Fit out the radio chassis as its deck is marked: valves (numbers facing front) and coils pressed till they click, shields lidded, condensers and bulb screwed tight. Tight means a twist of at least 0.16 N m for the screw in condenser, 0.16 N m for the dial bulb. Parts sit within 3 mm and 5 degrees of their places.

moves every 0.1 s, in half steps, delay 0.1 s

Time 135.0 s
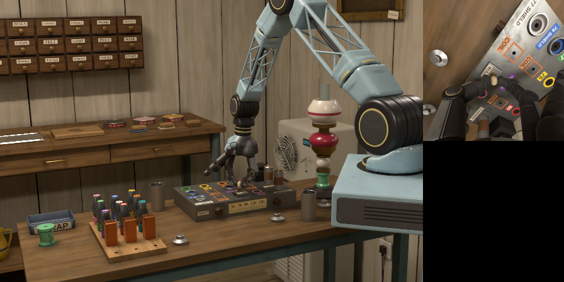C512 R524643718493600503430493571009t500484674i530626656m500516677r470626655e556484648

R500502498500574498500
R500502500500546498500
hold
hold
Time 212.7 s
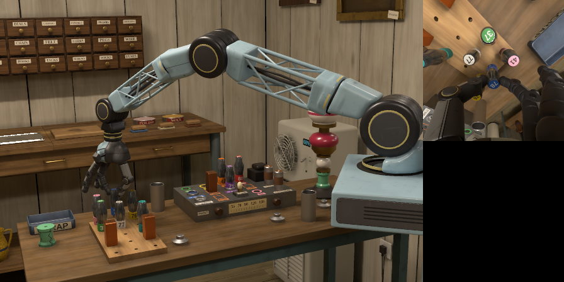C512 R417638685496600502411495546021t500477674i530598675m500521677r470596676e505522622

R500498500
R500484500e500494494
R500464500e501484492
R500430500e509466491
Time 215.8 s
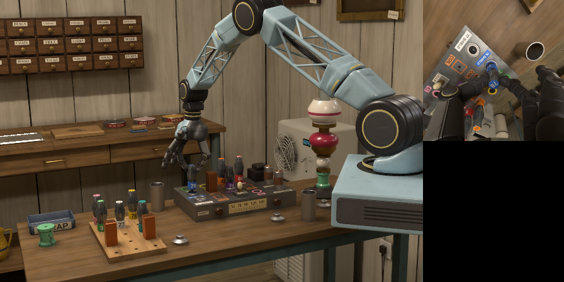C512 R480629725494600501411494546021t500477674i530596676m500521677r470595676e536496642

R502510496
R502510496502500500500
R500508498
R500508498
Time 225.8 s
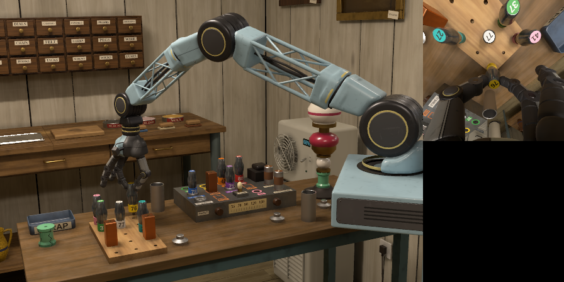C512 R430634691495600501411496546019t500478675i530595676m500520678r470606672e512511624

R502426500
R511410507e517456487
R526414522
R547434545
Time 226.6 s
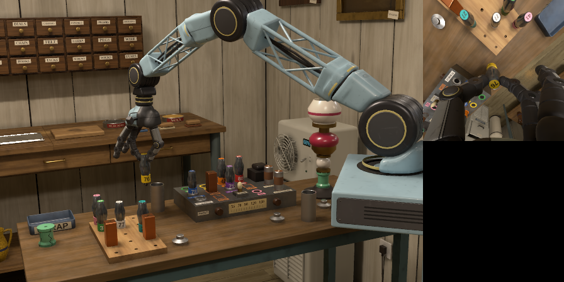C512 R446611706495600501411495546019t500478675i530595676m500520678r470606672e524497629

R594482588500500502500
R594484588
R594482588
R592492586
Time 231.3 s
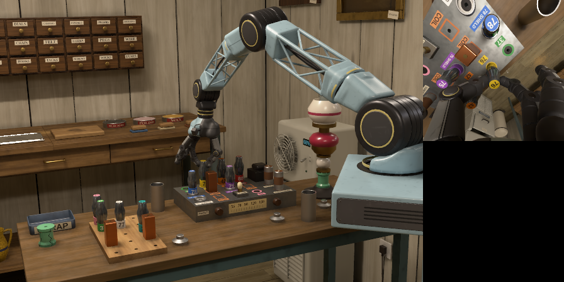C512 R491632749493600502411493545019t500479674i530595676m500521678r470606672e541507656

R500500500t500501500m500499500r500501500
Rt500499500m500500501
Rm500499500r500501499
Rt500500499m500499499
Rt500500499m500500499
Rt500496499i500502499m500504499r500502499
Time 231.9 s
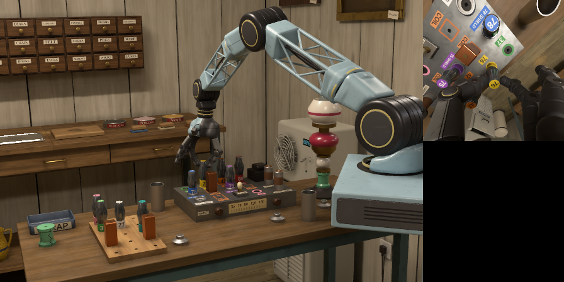C512 R491632749493600502411493545025t500476675i530595676m500524678r470606671e541507656

Rt500492500i500515492m500507499r500510493
Rt500490501i500520488r500513490
Rt500495501i500520487m500503500
R500494498t500496501i500514489m500503500r500510492
R498480496t500495501i500510492m500505501r500507494
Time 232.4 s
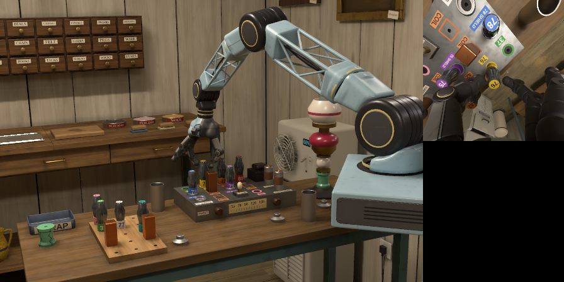C512 R491632749493600502411493545039t500468675i530615664m500530677r470618662e541507656

R487464485t500494501i500507494m500507501r500505496
R466454464
R442458442500498500500m500503500
R418474419
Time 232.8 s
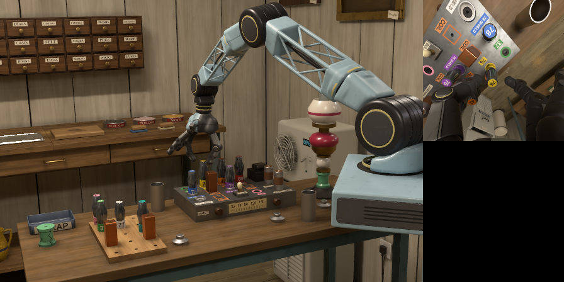C512 R486625744493600502411493545050t500463676i530624658m500536678r470625657e540501650

R408492408500498498500
R403504402500498498500
R403506402
R405510402500496500500
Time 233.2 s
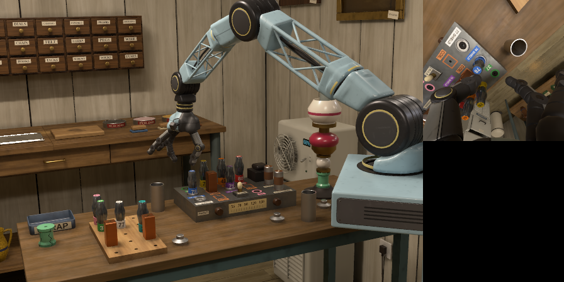C512 R468623725494600502410493543051t500462676i530624657m500536678r470625657e530499639

R403512404
R403516404500496500500e448512445
R405514404
R405514402500498500500
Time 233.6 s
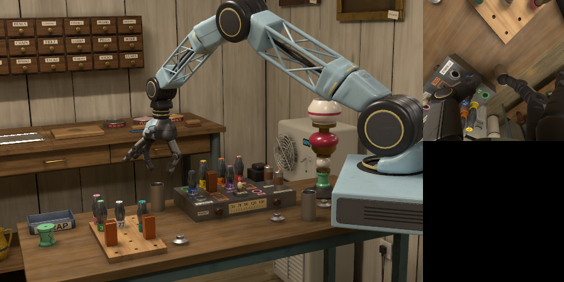C512 R449626706494600503409494541051t500462676i530624657m500536678r470625657e520500628

R405514402500498500500
R405516402500496500500
R403514404500496500500
R406512406
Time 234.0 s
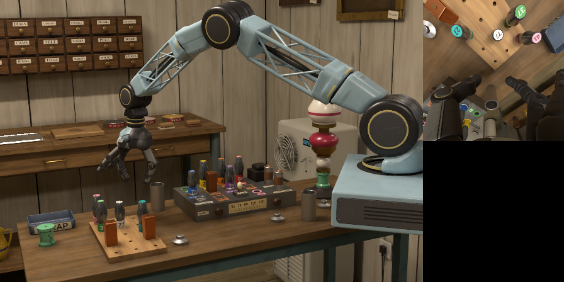C512 R430629686495600503408494540051t500462676i530624657m500536678r470625657e511505618

R414514411498498500500
R425514423
R444512442500498500500i500501500
R461508462
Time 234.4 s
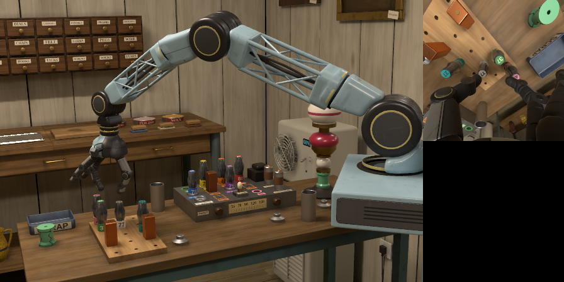C512 R413631669495600502408495539051t500462676i530624657m500536678r470625657e504513610

R479504479
R491500493
hold
hold
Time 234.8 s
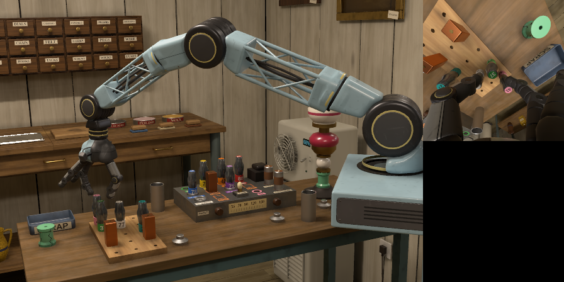C512 R409632665495600502408495538051t500462676i530625657m500536678r470625657e503514609

hold
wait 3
R500516500498500500500t500504500m500497500
R500530498t500505500m500495500
R500540500498500500500t500505500m500495500
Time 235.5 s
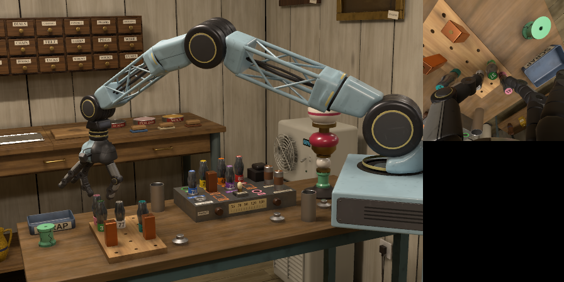C512 R409635664495600501408495538047t500464676i530625657m500534678r470625657e502516610

R500534500t500505500m500495500
R502526500t500505500m500495500
R502518500t500505500m500495500
R500510500t500505500m500495500
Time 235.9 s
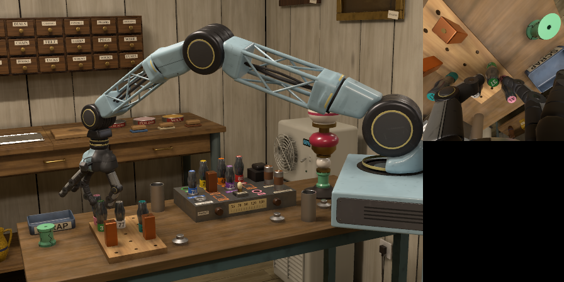C512 R409641664495600501408495538035t500470676i530625657m500528678r470625657e501519610

Rt500505500m500495500
Rt500505500m500495500
Rt500505500m500495500
Rt500505500m500495500
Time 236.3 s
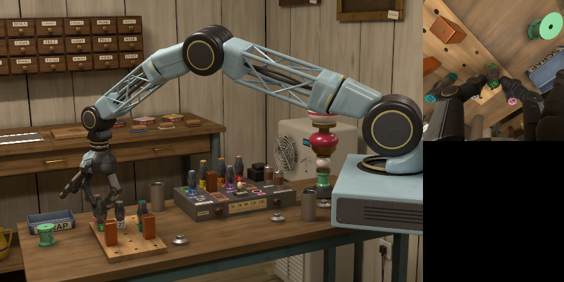C512 R409641664495600501408495538024t500475676i530625657m500523678r470625657e501519611

Rt500507497i500499501m500489496
Rt500523489i500496504m500464482r500497503
Rt500537479i500493506m500446464r500493506
Rt500541476i500491507m500442457r500491508
Ri500490507m500441457r500492506
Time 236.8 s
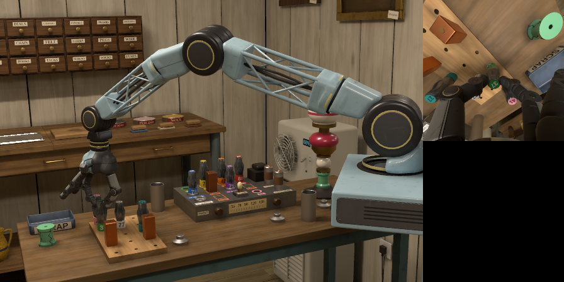C512 R409641664495600501408495538019t500479675i530619662m500521677r470620661e501519611

Ri500493505r500492506
Rr500493505
R502490500i500501499
R502480500
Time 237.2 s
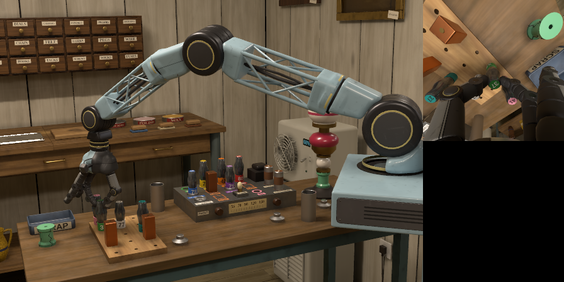C512 R409641664495600501408495538019t500479674i530606672m500521677r470607671e501519610

R500470500
R500470500e501488492
R500478500
R500490500
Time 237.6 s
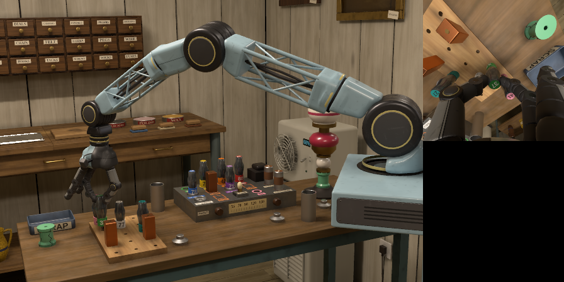C512 R409636664495600501408495538019t500479674i530603673m500521677r470606672e502516609

hold
hold
hold
R500484500
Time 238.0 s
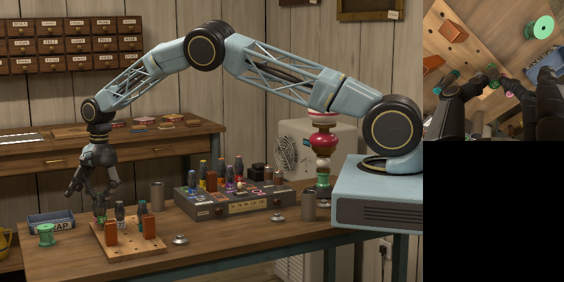C512 R409636664495600501408495538019t500479674i530603673m500521677r470606672e502516609

R500466500
R502436502
R508416505
R522408525
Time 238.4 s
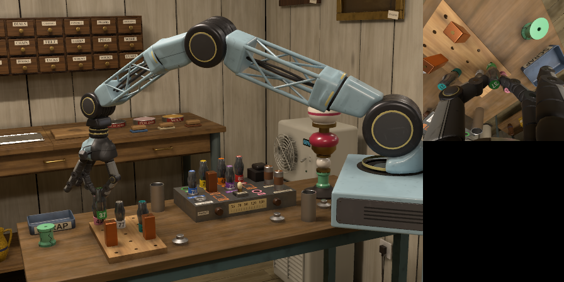C512 R409627665495600501408495538019t500479674i530603673m500521677r470606672e505510608

R539420546
R559446572
R574470589
R585490597
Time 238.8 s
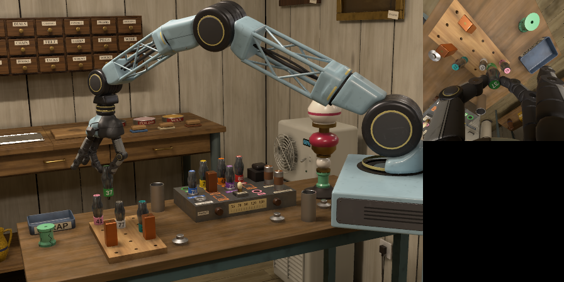C512 R418613675495600501408495538019t500479674i530603673m500521677r470606672e512501614

R585498599
R585502599500500500500
R585502601e537490548
R587502600e535494548
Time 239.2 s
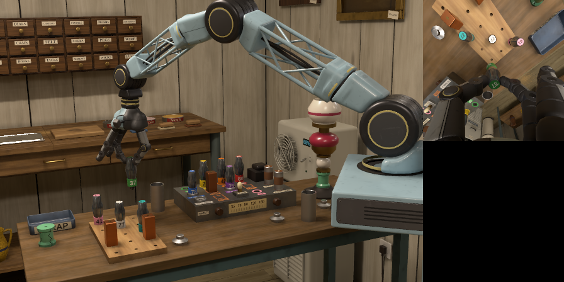C512 R435612695494600501408494538019t500479674i530603673m500521677r470606672e520498625

R585502601502500500500e535498550
R583502601e537502552
R585500601e538506554
R585500599500502502500e540508555
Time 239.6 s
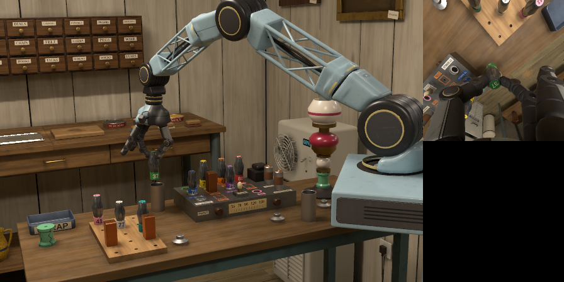C512 R452613716494600502408494538019t500479674i530603673m500521677r470606672e527499635

R585502599e540512555
R580514593e536520554
R568526582502500500500e527528550
R546548555e517532539
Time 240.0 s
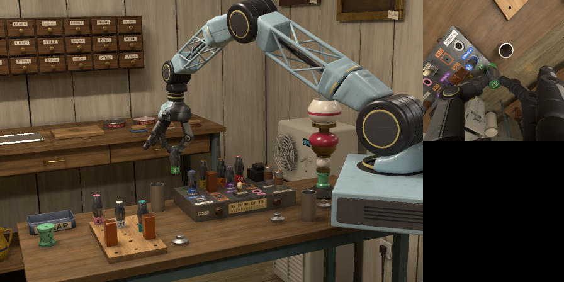C512 R469614736493600501408493539019t500479674i530603673m500521677r470606672e534503647

R526558530e504532528
R511550511e497524514
R502532504e496514506
R500514500e496506502
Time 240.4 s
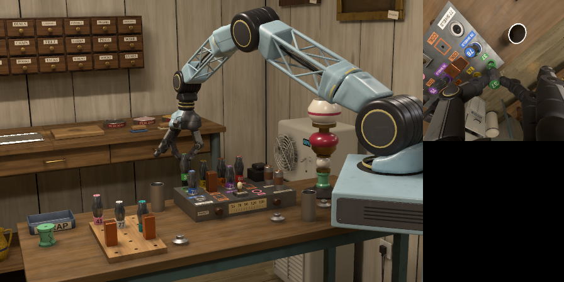C512 R473625742493600502408493539019t500479674i530603673m500521677r470606672e535508651

R500508498e498502500
Re500500498
hold
hold
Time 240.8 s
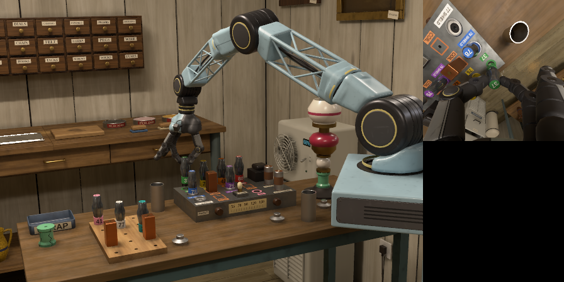C512 R473626742493600502408493539019t500479674i530603673m500521677r470606672e535509651

Rt500538478i500505497m500441456r500502499
hold
hold
hold
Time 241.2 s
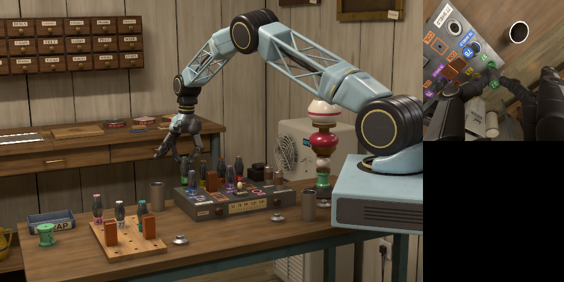C512 R473626742493600502408493539019t500479674i530607671m500521677r470607671e535508651

R500506496500500502500
R500510494
R500512494502500502500
R500510498
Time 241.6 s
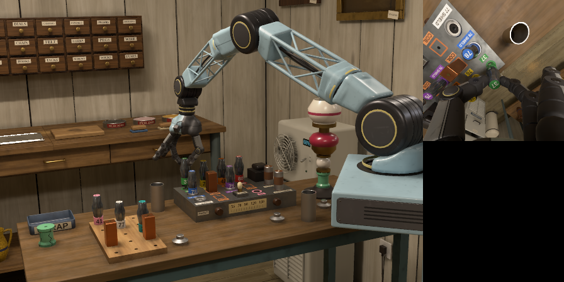C512 R473628741492600503408492539019t500479674i530608670m500521677r470608670e535508651

R500510498
R500510500
R500508500
hold
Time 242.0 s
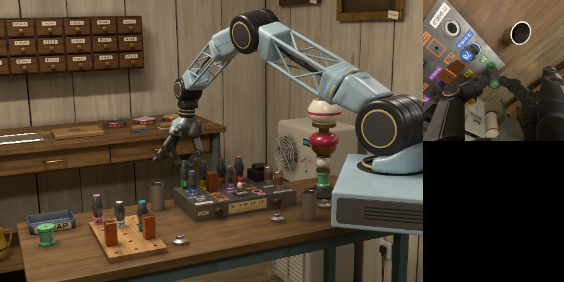C512 R473629741492600503408491539019t500479674i530608670m500521677r470608670e534508651

hold
R500512500
R500520498
R500526498
R500526498
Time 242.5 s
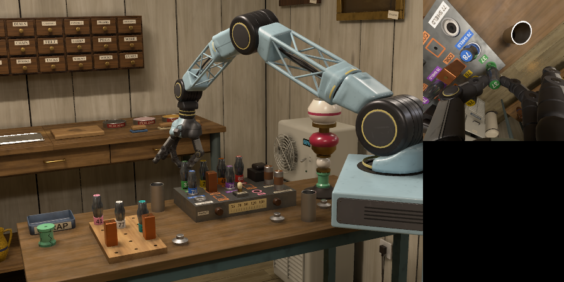C512 R473631741492600503408491539019t500480674i530608670m500522677r470608670e534509651

R502530498
R502530500t500538478m500441458
R500524498
hold
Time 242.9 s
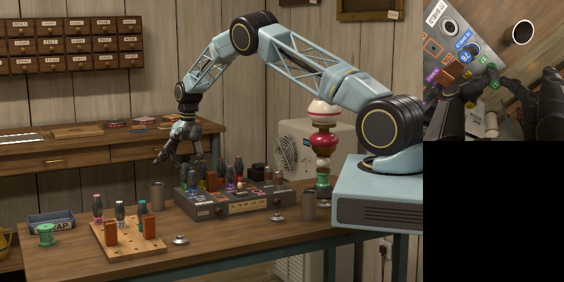C512 R474632741491600504408491539018t500480673i530608670m500522677r470608670e534510652

hold
R500514500
R500504500
R500500500
R500498500
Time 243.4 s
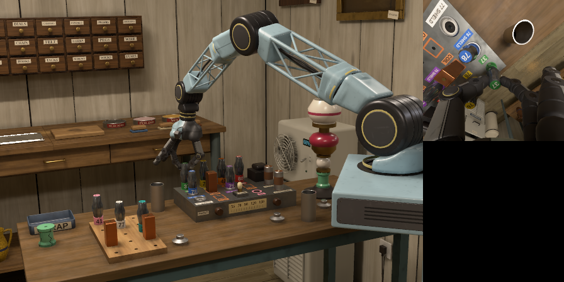C512 R474632741492600503408491539019t500480674i530608670m500522677r470608670e534510652

R500496500
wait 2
R500498500t500521491m500465484
R500500500t500501500m500499500
Rt500499500m500500501
Rm500500499
Rt500500499m500499499
